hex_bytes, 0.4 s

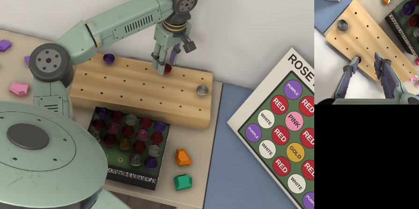R 173 1109 989, 0 100 -2, -79 -1 -61, 42. Base. Camera 1261, 11 79 60, 99 -13 0

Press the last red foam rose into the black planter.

6DC68D9CA8047F27E5A5E800800800
